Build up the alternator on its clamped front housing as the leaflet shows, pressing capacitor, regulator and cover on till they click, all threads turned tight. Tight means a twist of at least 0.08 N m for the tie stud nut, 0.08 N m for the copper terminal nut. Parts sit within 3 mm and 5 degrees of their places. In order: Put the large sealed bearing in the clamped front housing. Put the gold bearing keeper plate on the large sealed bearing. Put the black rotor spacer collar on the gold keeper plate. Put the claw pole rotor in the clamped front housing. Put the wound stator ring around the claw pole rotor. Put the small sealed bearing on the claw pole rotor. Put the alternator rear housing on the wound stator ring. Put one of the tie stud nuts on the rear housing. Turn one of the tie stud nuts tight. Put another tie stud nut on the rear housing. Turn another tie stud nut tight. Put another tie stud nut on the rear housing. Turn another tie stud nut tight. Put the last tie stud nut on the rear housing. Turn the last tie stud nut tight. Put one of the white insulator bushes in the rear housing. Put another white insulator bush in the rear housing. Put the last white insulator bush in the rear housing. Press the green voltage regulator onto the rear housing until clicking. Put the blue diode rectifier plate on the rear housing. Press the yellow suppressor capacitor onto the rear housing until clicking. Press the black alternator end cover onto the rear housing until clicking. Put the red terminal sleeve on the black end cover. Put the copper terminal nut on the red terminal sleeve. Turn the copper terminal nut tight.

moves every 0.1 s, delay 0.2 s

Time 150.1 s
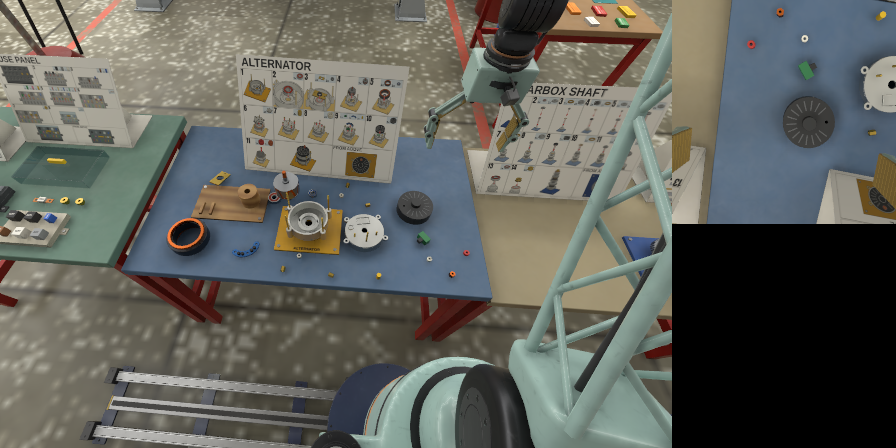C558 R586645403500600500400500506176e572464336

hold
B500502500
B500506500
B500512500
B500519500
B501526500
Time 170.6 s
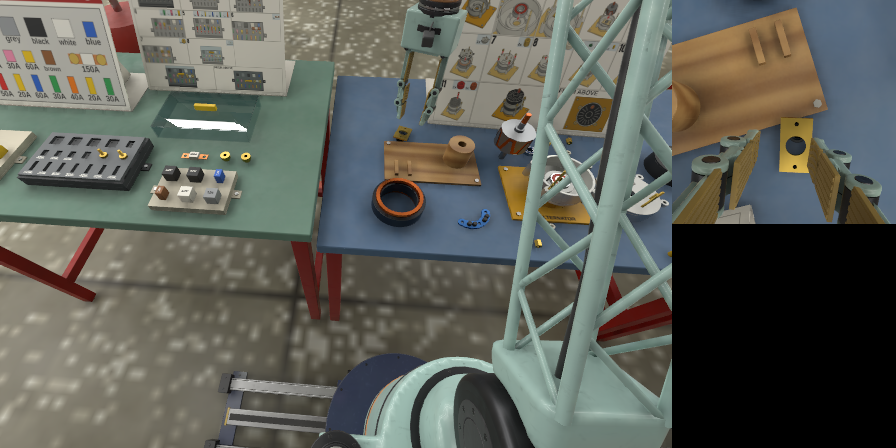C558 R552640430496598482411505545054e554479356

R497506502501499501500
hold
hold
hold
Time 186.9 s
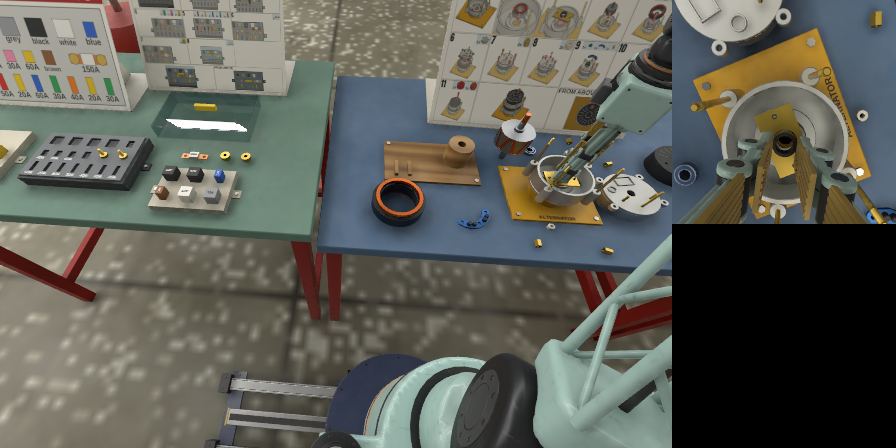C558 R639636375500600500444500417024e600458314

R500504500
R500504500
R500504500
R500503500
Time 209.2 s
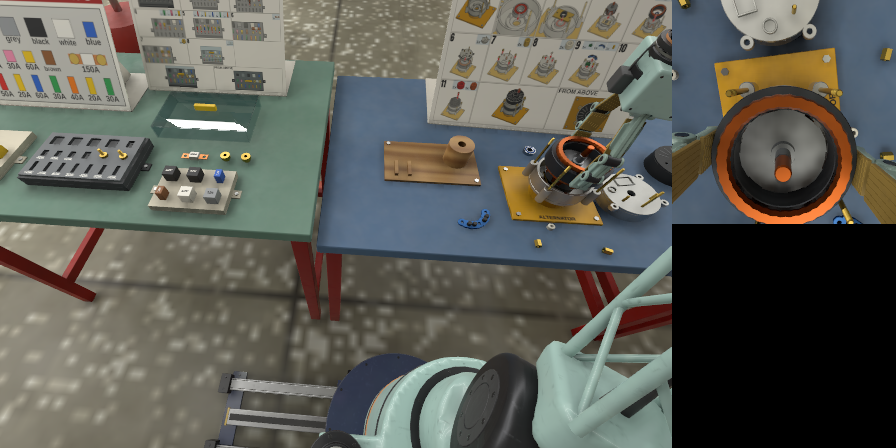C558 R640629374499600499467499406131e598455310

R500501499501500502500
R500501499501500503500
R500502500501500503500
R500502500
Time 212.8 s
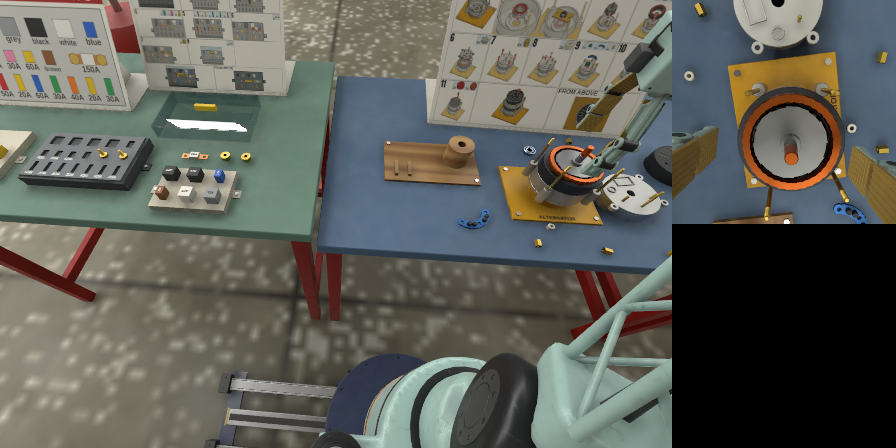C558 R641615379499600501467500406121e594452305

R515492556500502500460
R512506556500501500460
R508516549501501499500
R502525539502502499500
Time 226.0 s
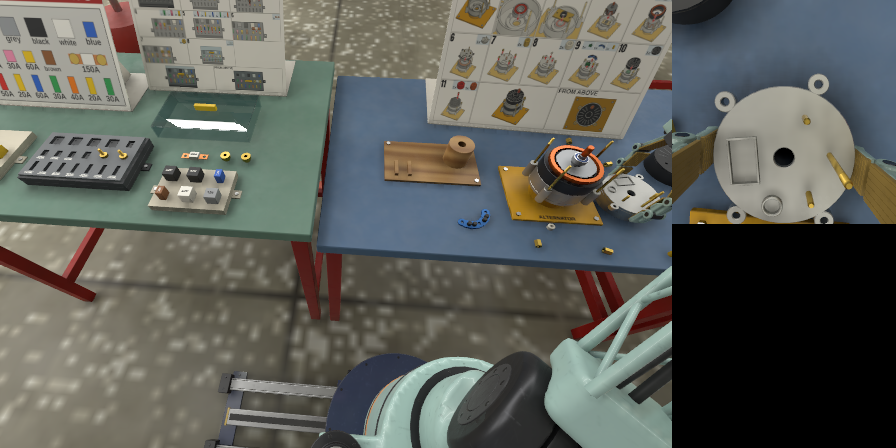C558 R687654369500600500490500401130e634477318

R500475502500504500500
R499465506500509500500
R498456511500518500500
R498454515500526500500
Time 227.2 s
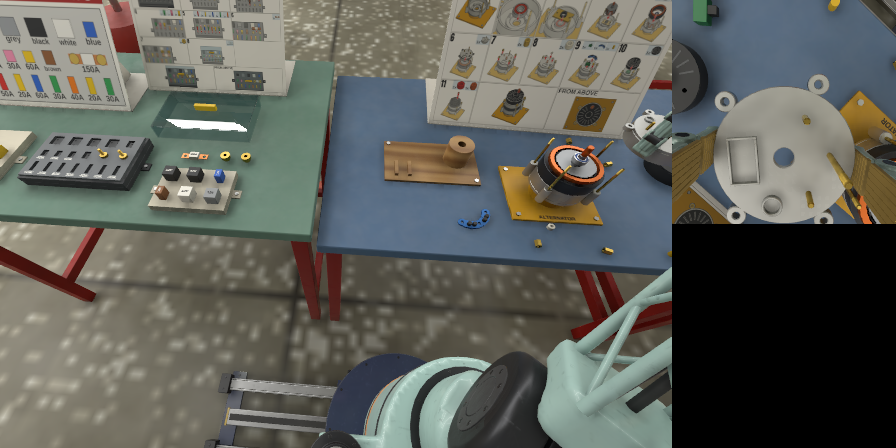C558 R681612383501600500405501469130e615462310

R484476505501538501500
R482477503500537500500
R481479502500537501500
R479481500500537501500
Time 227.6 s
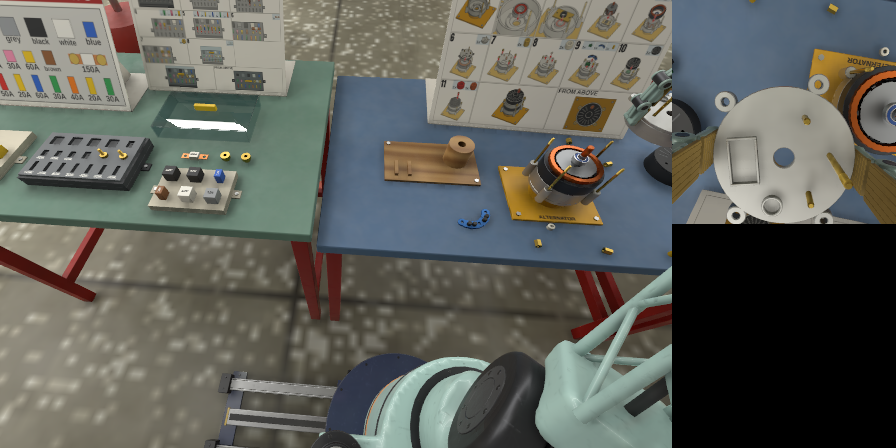C558 R675603385501600500402501518130e608458307

R478483498500538501500
R476484496500538501500
R475486495500537501500
R473488492500537501500
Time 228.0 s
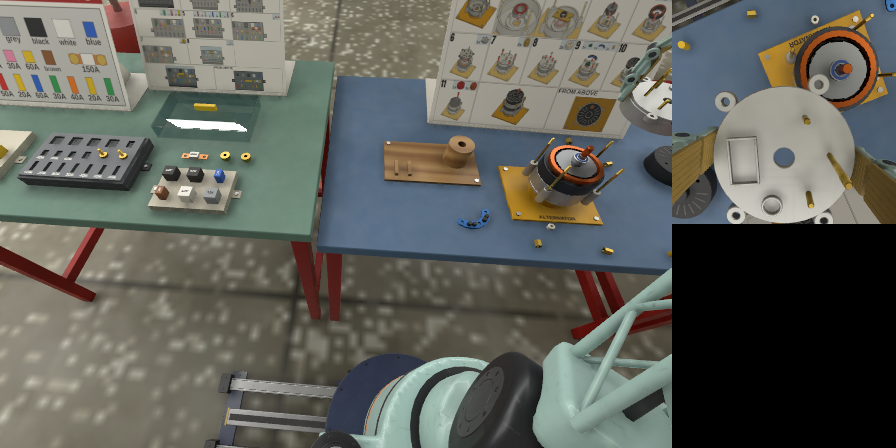C558 R666596384501600500427501568130e601453303

R471492491499538501500
R470495488499538502500
R470501488500536502500
R470506486500534502500
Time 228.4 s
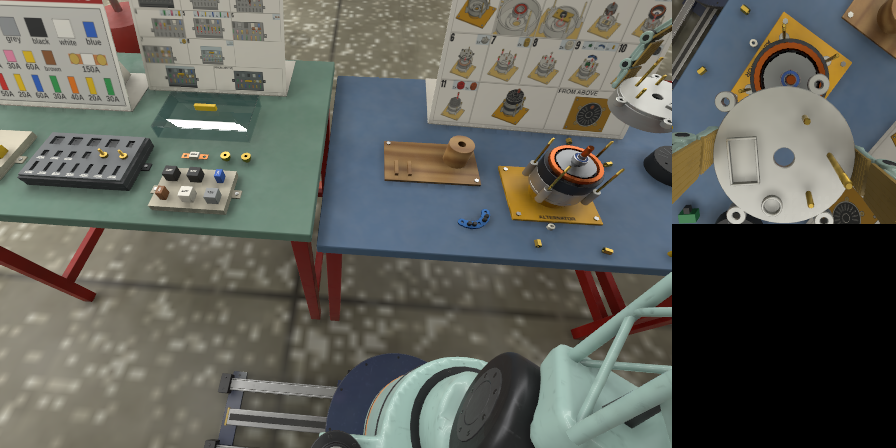C558 R654593380501600500474500597130e593449298

R473514487500530501500
R477521488499524501500
R485528492499515501500
R491533495499509501500
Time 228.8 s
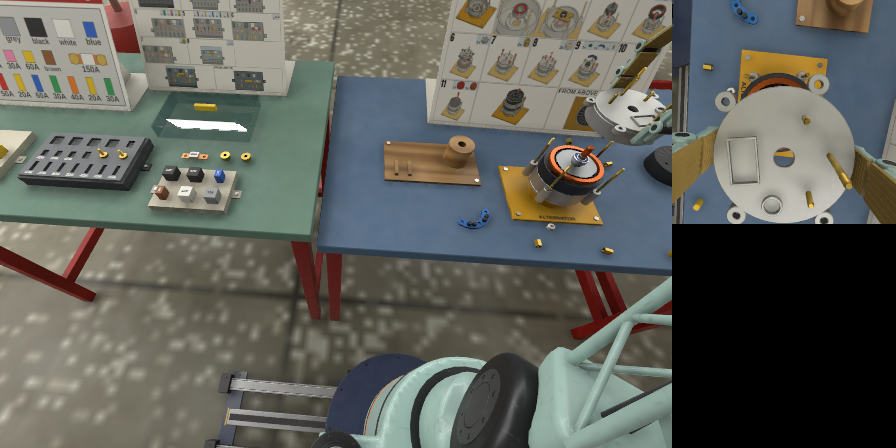C558 R642599375501600500518500598130e588446295

R496532498500504501500
R499528500
R500519499
R500512500
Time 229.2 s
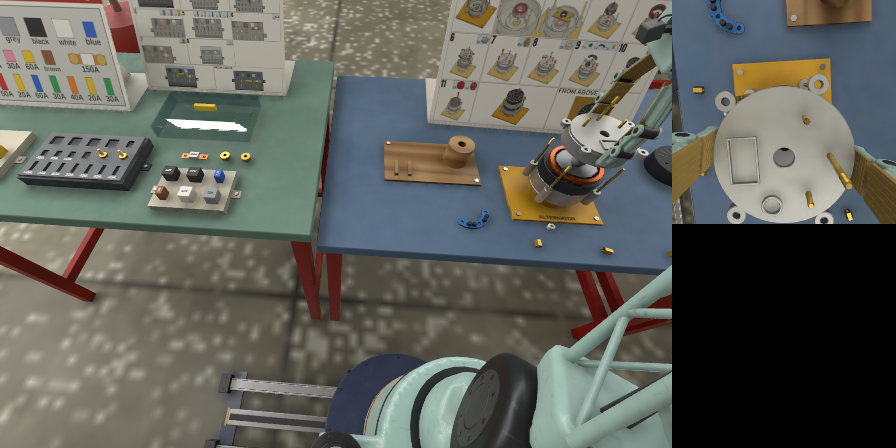C558 R640613374500600499527501596130e592449301

hold
R500500500
hold
hold
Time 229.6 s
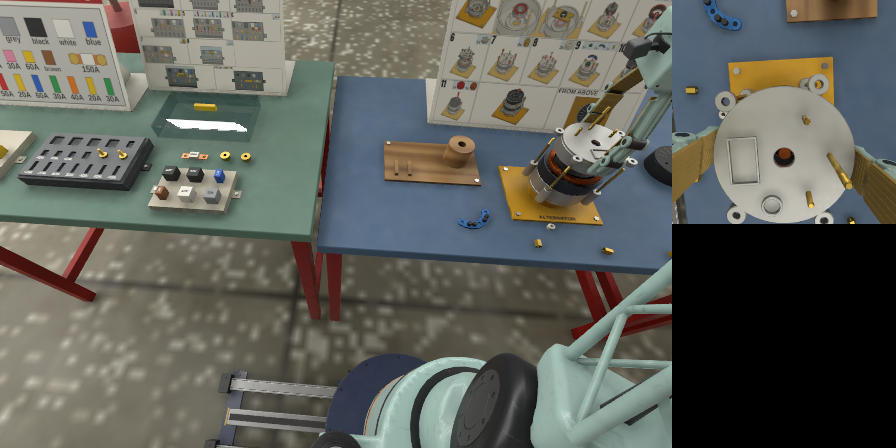C558 R640616374500600500526500596130e593450303

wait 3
R500500500
R500502500
R500504500
R500505500
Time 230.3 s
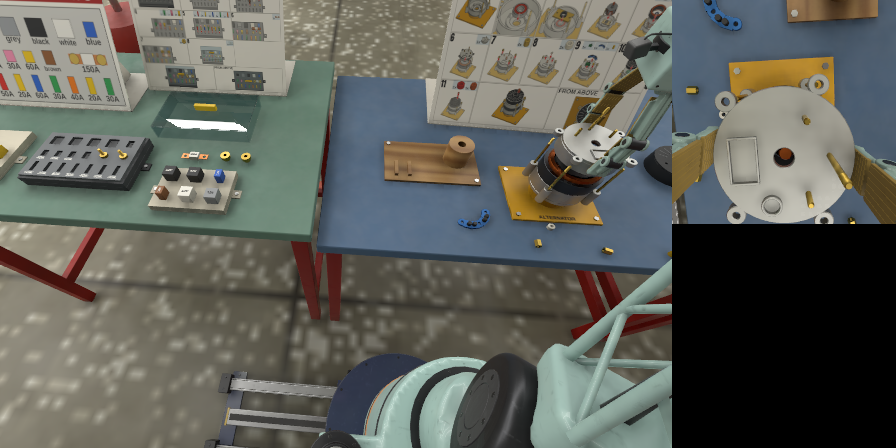C558 R640617374500600500526500596130e593451303

R500505500
R500505500
R500504500
R500504500
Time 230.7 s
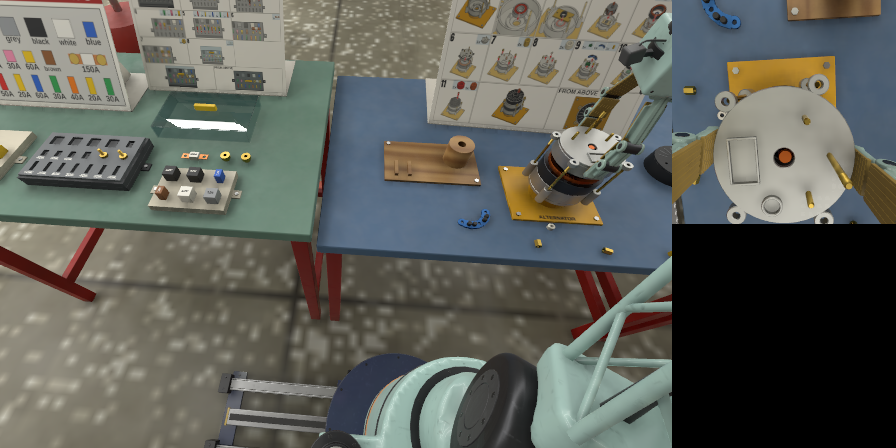C558 R640620374500600500526500596130e594451304

R500504500
R500504500
R500504500
R500504500
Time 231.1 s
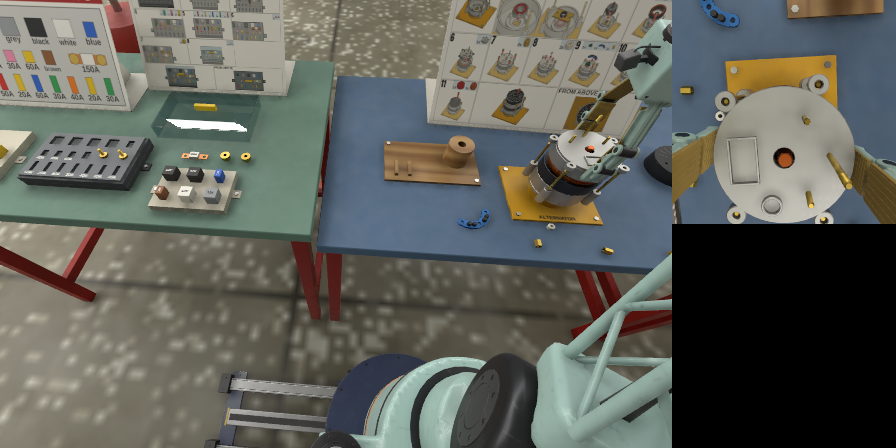C558 R640622374500600500526500596130e595452306

R500505500
R500505500
R500505500
R500504500
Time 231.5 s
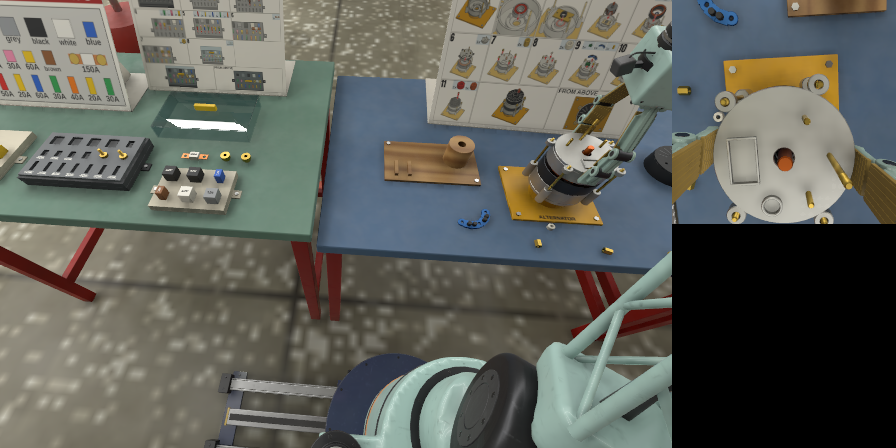C558 R640624374500600500526500596130e596453307

R500503500
hold
hold
hold
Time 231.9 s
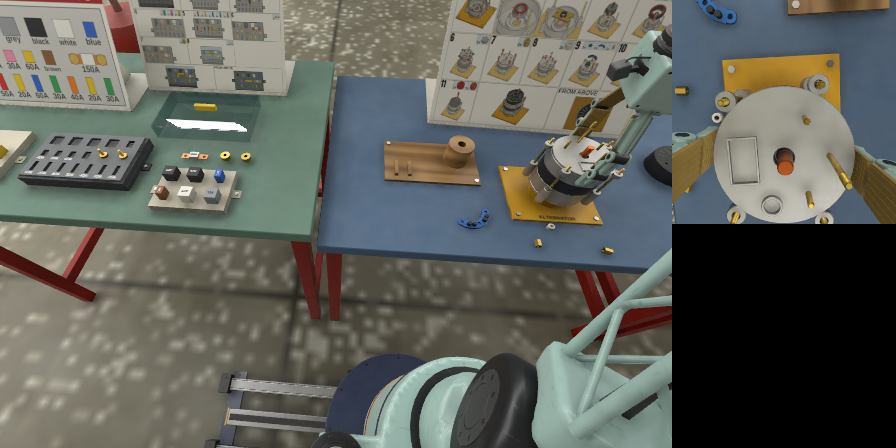C558 R640626374500600500526500596130e596454308

hold
R500499500
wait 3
R500500500500500500513
R500500500
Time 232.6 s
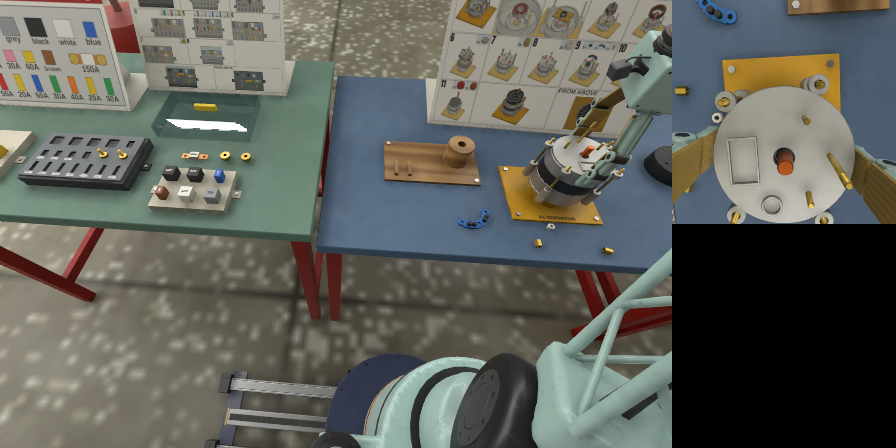C558 R640626374500600500526500596130e596454308

hold
hold
hold
hold
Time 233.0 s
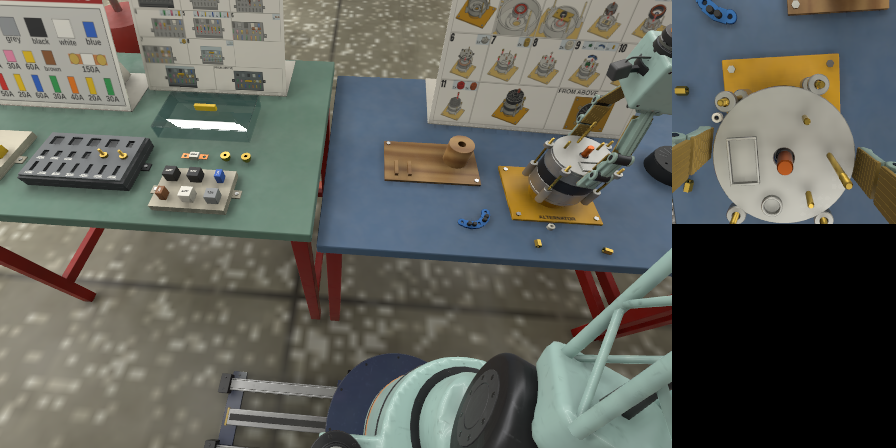C558 R640626374500600500526500596144e596454308

R500495500
R500488500
R499475499
R500464499500499500460
R501455497500495500460
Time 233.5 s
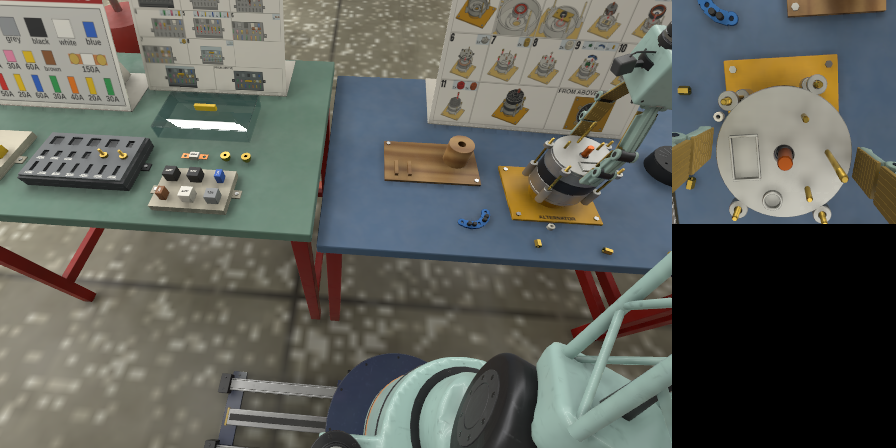C558 R640621374500600500526500596144e594452305

R503455495500490501460
R504460492499484501460
R506469489499478500460
R507480486499471500460
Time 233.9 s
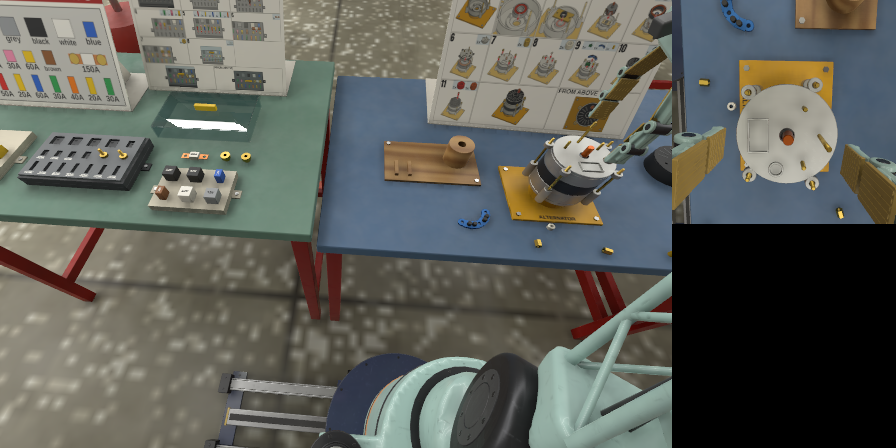C558 R641602372500600501513499599108e588446294

R509489482499466500460
R510499481499463500460
R510505481499462500460
R509511481499462500464
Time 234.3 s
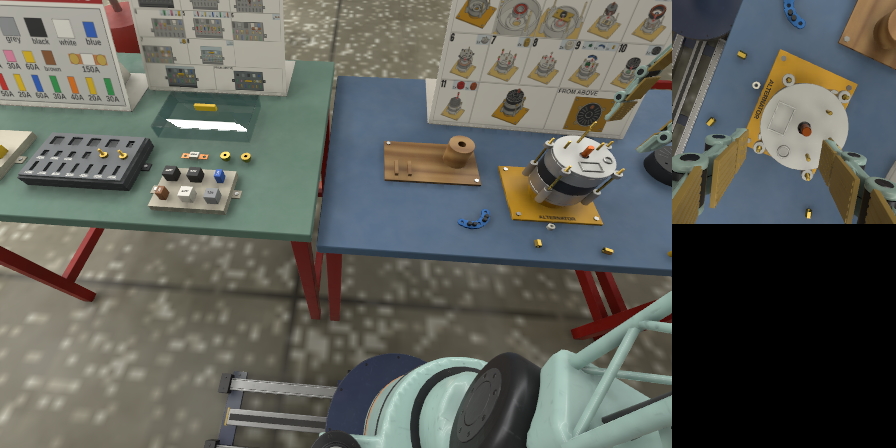C558 R644597365500600501466500594063e587444288

R509515481499462500500
R509518481499462499500
R510520481499462499500
R509522481500463499500
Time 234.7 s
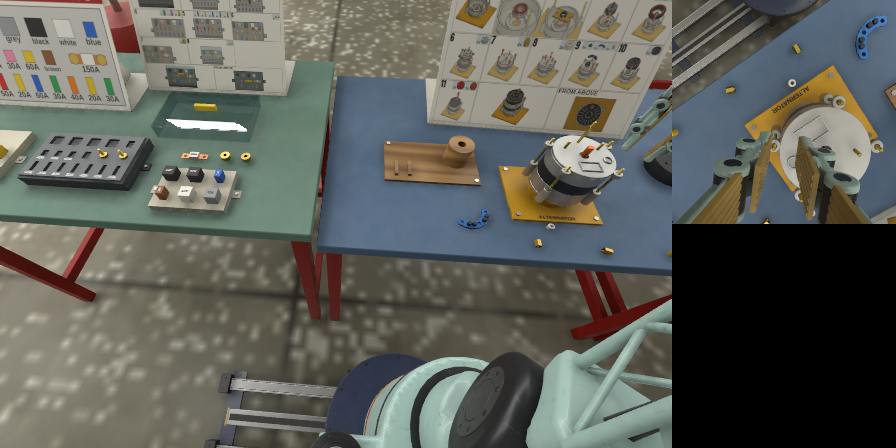C558 R648603357500600500421499562028e590444286

R509524481500463499500
R509526480499462499500
R510528481499462499500
R510529481500462499500
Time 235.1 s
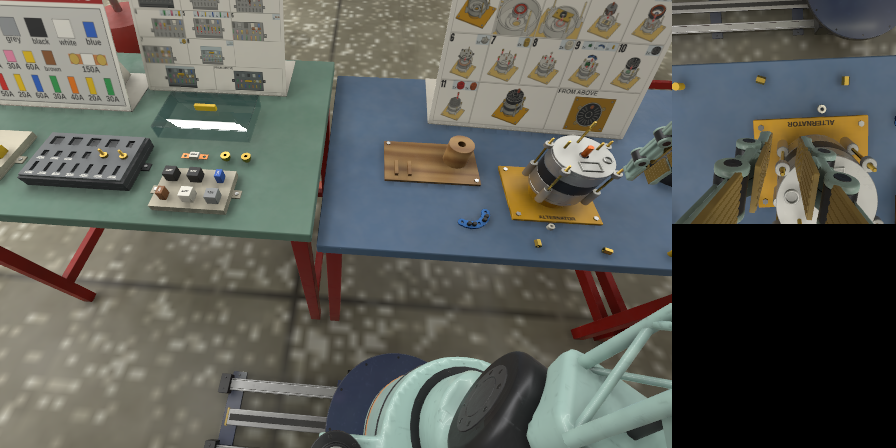C558 R652613349500600500401499511028e595445287

R509530481500462499500
R509531481500462499500
R509532481499463499500
R509532481499464499500
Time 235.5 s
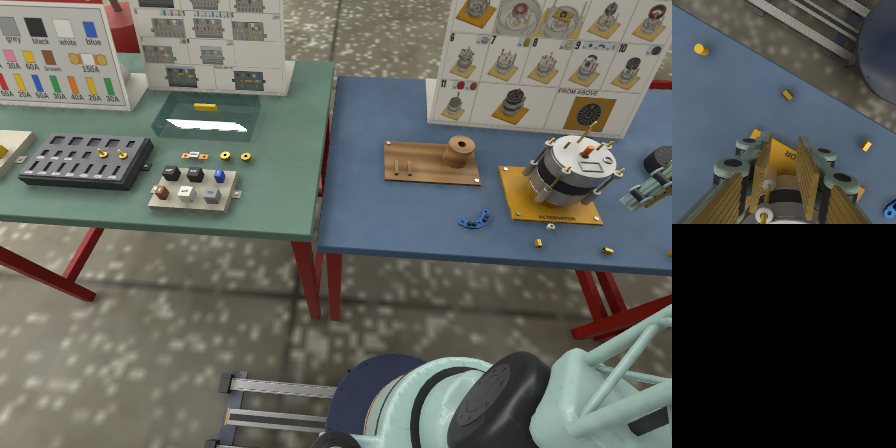C558 R657627340499600501413499451028e603449290

R508531483500466499500
R508528485500471499500
R506525487500475499500
R505520490499480499500
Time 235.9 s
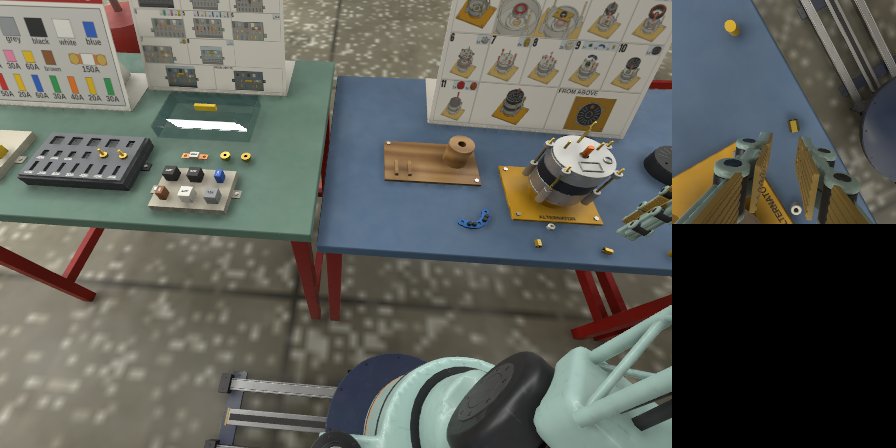C558 R660639334499600501441500419028e613454293

R504515492500485498500
R502511495500490499500
R501507496500494499500
R501503499
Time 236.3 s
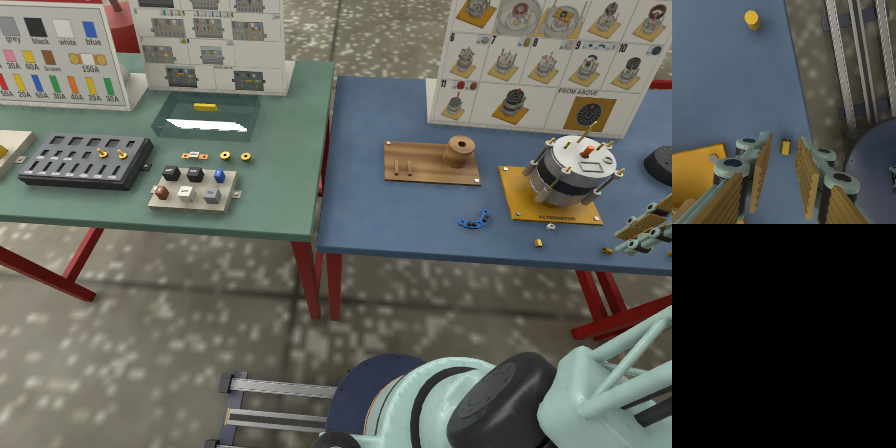C558 R662646331499600501462500408028e619457295

hold
R500500500
hold
R500501500
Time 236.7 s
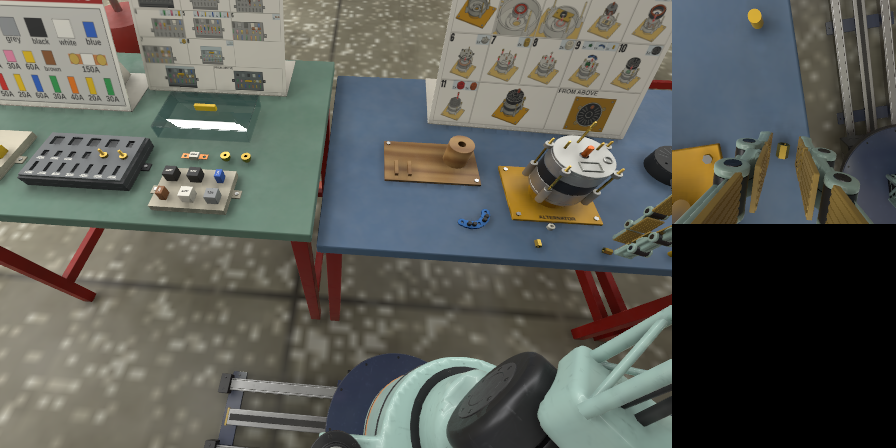C558 R662647330500600500464500407028e619457296

R500505500
R500510500499501500500
R500515500
R500518501
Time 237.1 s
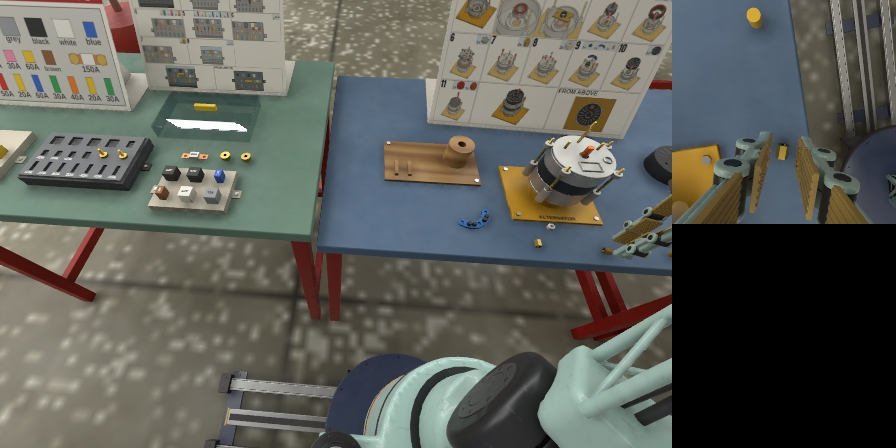C558 R662649330500600500463500407028e621458297

R500515500
R500510500
hold
R500502500500500500490
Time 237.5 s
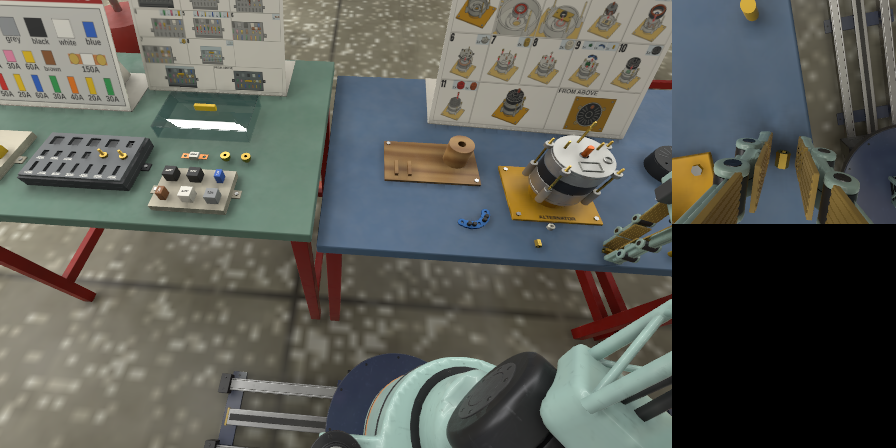C558 R662655330500600499463499407027e625462301

R500502500500500500490
R500502500500500500490
R500502499500500500481
hold
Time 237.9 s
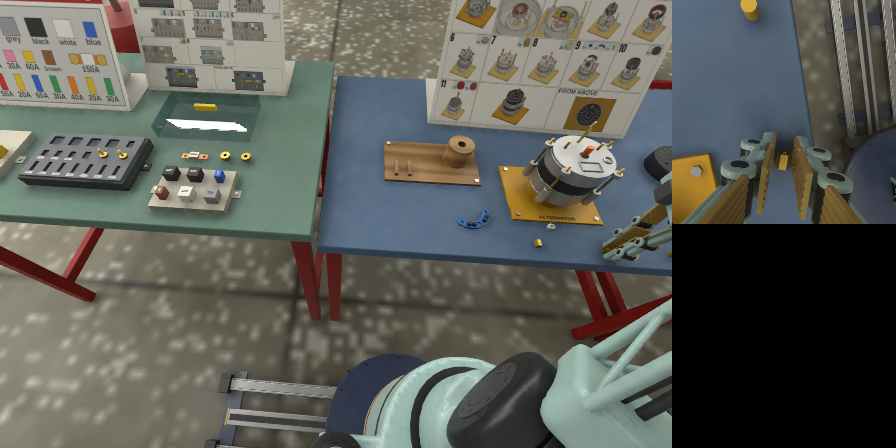C558 R662655331500600500463500407017e625462301

hold
hold
hold
R500501500
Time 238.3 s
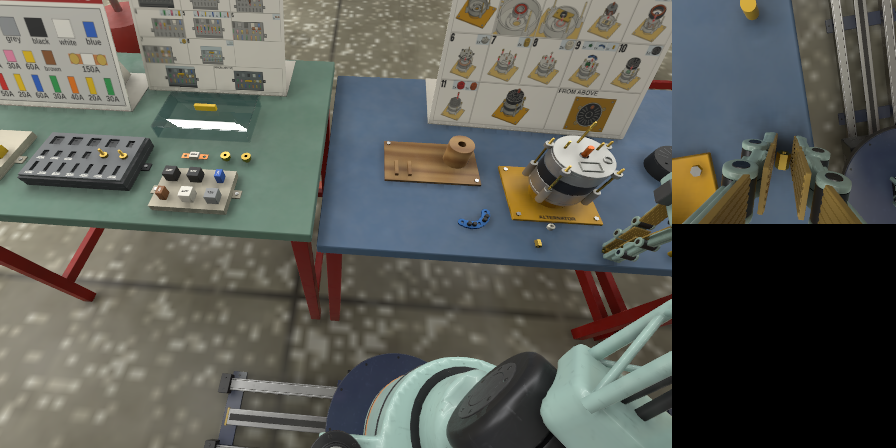C558 R662655330500600500463500407014e625462301

hold
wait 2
R500495500
R500488500
R498475501499500499500
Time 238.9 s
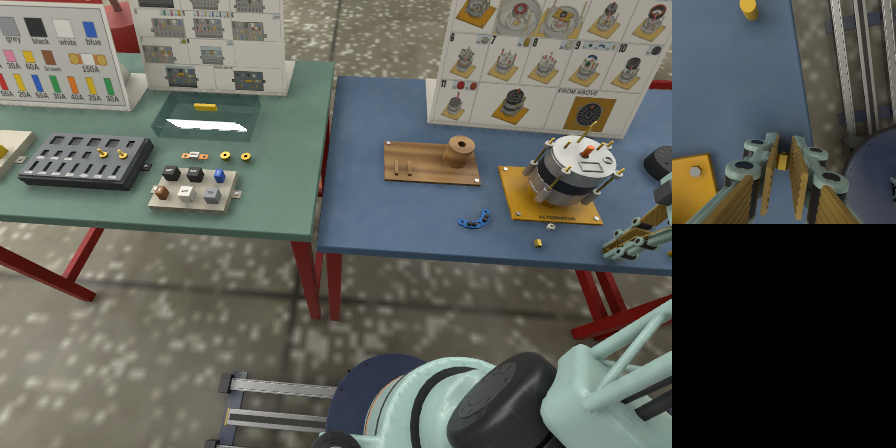C558 R662655330500600500463500407013e624462300

R497464503498500497500
R493455506496500493500
R489453509495500489500
R486461511494500487500
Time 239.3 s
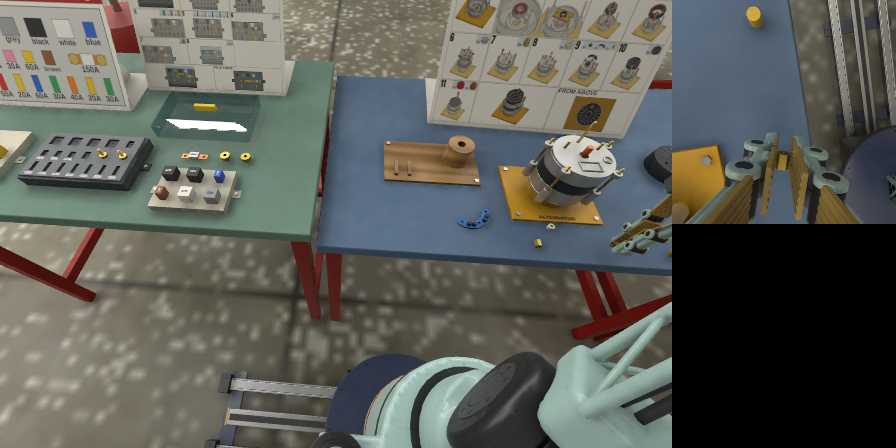C558 R661643331503600499463500407013e612454294

R486470512493501486500
R487477512493501486500
R486479512493500485500
R486481513493500484500
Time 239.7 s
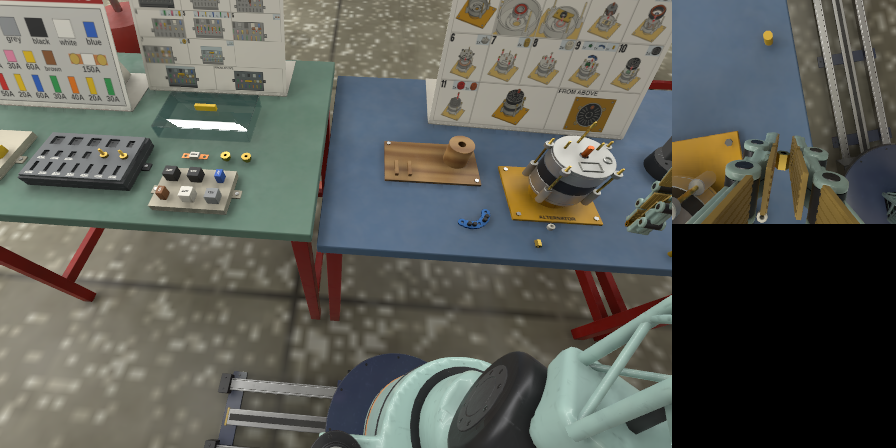C558 R655628336522597491462500407013e593447293

R485484514493500484500
R485485514492500484500
R484487514492500483500
R484489514492501483500
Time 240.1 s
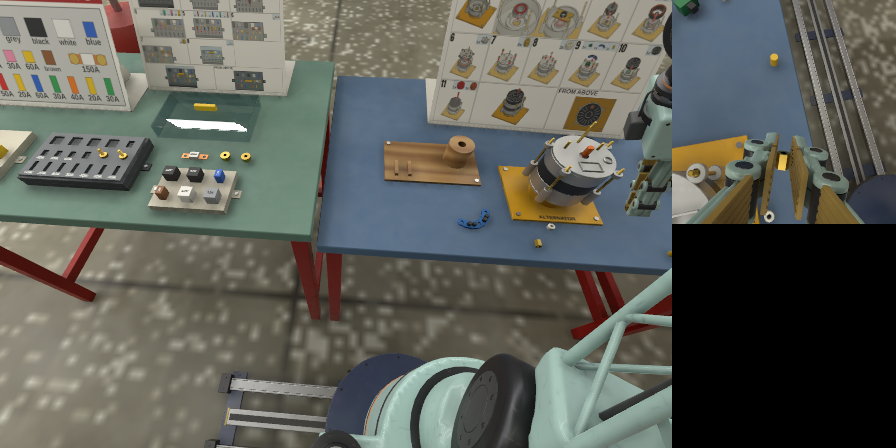C558 R649620341543589483462500407013e582446299

R484489514492501482500
R483490515491500481500
R481492516490500479500
R479493517490501478500
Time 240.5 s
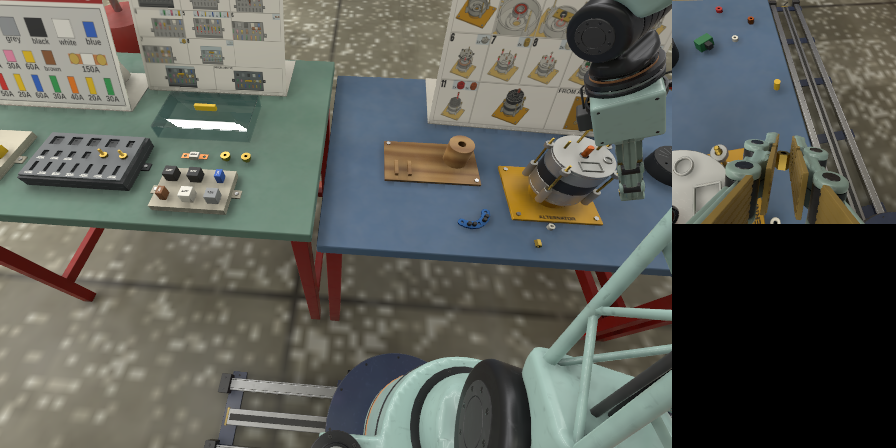C558 R643614347562574474462500408013e572451313

R478494519489501477500
R478495519489501476500
R478497519489501476500
R479499517489501476500
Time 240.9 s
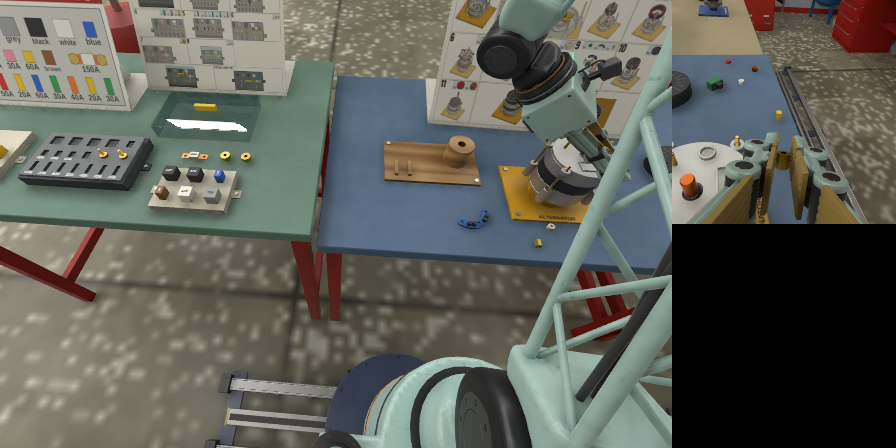C558 R634611354581548466462500408013e560465338

R481502516490500478500
R482504515490500480500
R485505511492500484500
R488508509494500487500
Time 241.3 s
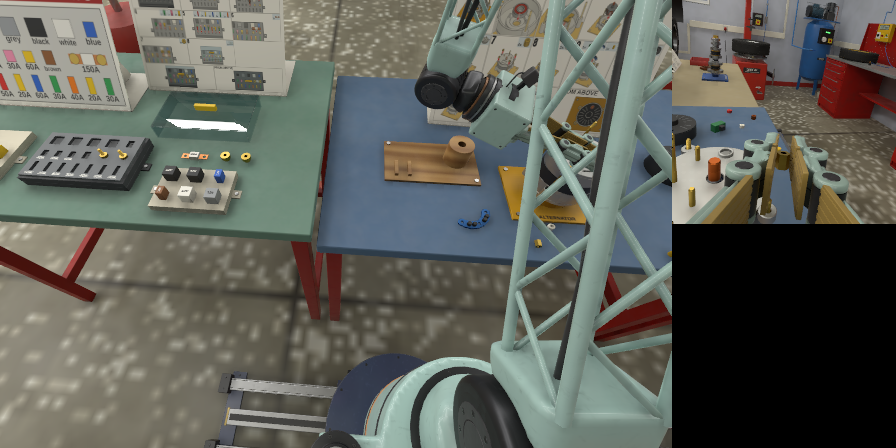C558 R626610361591517461461500408013e549485361

R494510504496500492500
R498511502
R500507499
hold
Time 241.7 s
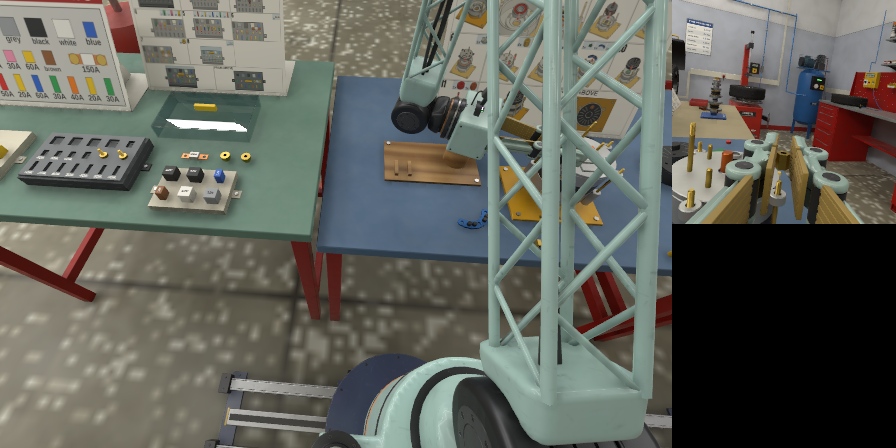C558 R621613364592500461461499408013e545499372

hold
hold
hold
hold
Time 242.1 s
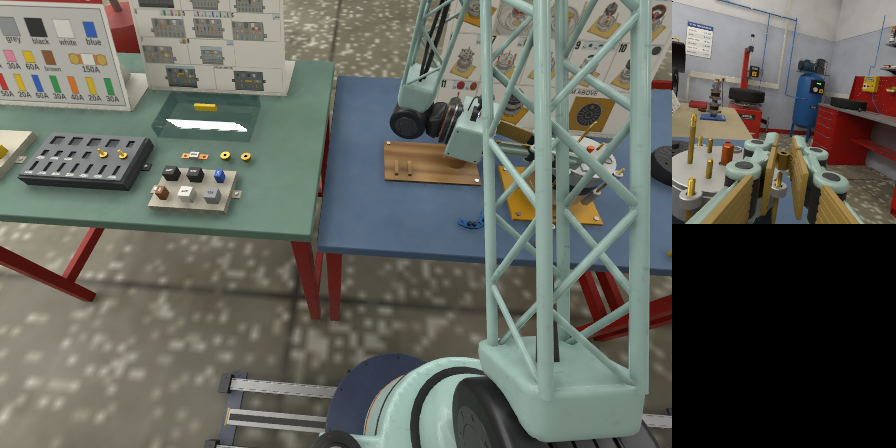C558 R621614364592500461461499408013e545499373

hold
R500501500
R500502500
R500503501501500499500
R500504500
R500505500
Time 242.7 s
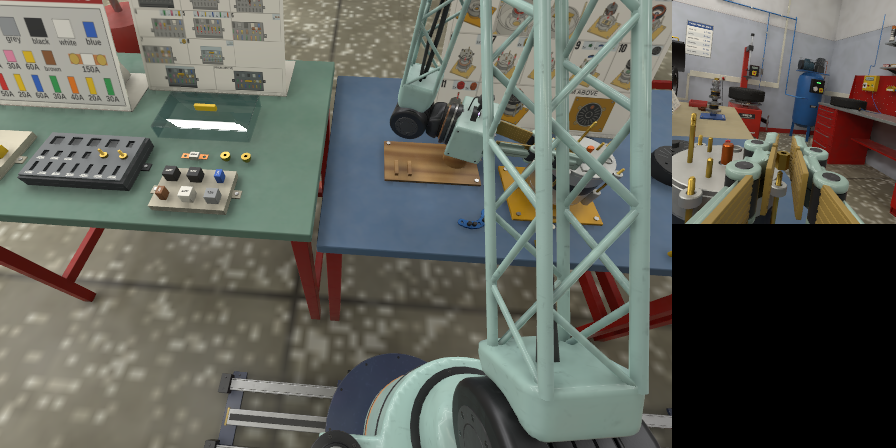C558 R621615364592500461461499408013e545500373

R500505500
R500506500
R500506500
R500505500
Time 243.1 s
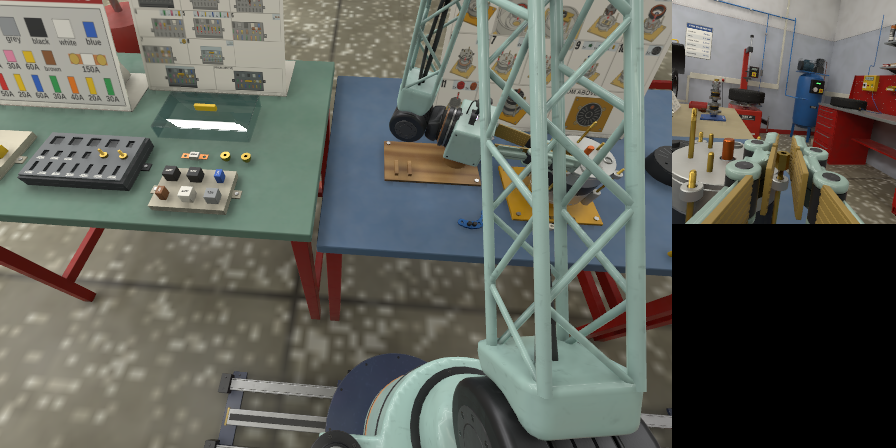C558 R621617364592499461461500408013e545502375

hold
hold
R500500500500500500500
hold
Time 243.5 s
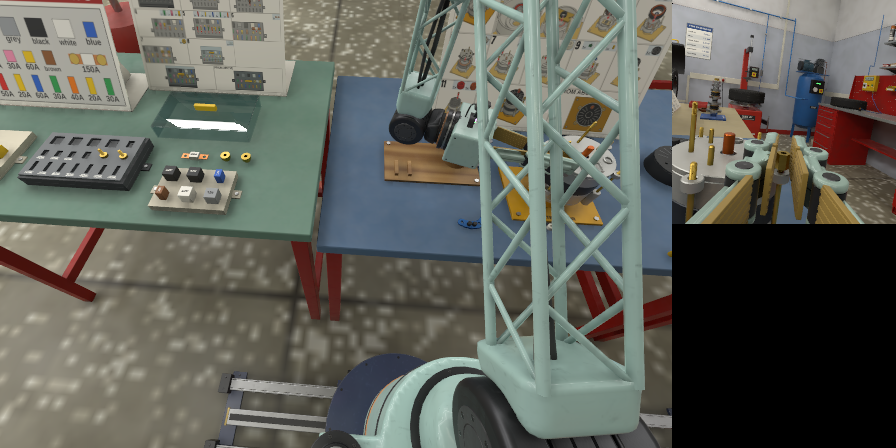C558 R622618364592499461461500408013e545503375

hold
hold
R500500500500500500510
hold
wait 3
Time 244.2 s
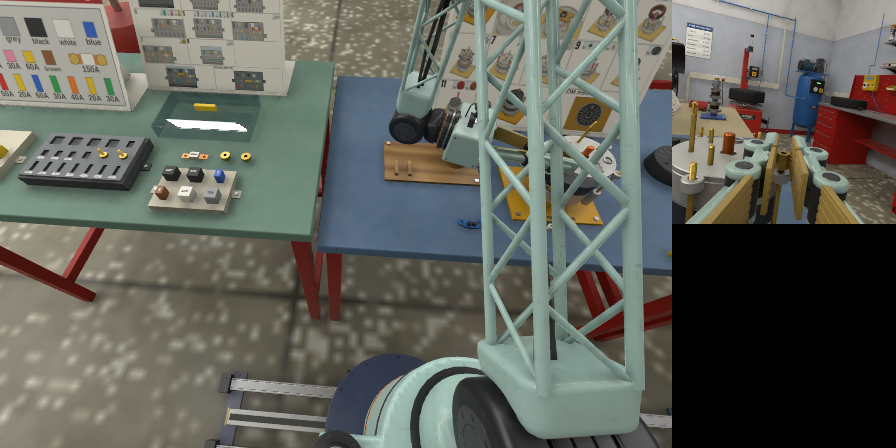C558 R622618364592499461461500408018e545503375

hold
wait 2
R500500500502500505500
R501499500504500510500
R501497499506501514500
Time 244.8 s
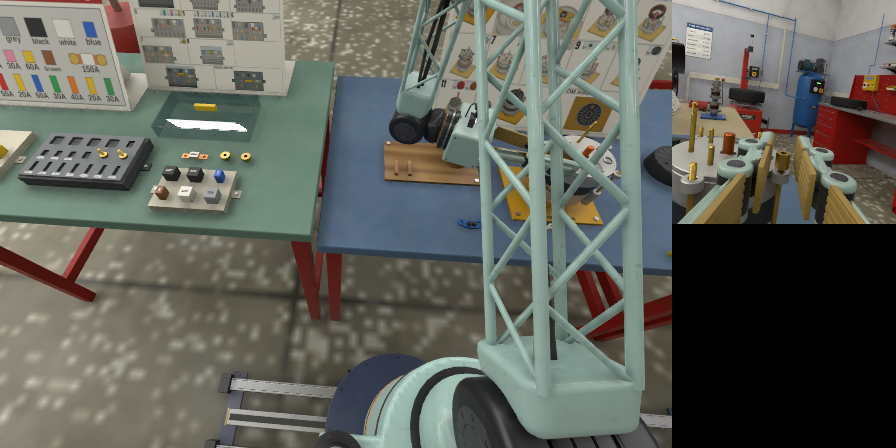C558 R622619364592502461461500408024e545501374

R502498499507500516500
R502497499508500517500
R502496499508500519500
R502496500509500521500
